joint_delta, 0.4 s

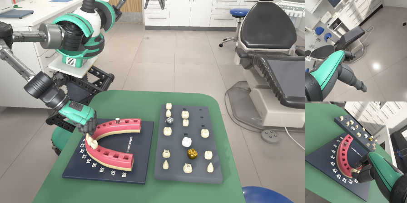R joints 84 132 -83 99 135 -51 -54, 297 -631 76, 0 0 -100, 99 12 0, 1, tips 15 35 124, 16 57 125, 6 45 63, -10 43 56, -22 42 51. L joints 8 75 60 118 87 -105 16, 408 435 278, 0 0 -100, -100 0 0, 96, tips 15 12 123, 21 -106 124, 4 -106 125, -13 -107 122, -28 -104 102. Torso joints 114. Base. Camera 584 -1186 584, -10 83 -55, 99 11 -1

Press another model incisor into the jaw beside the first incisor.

R499499503499500499502499t500499500i500501500m500500500r500500501l500500500 B500500500
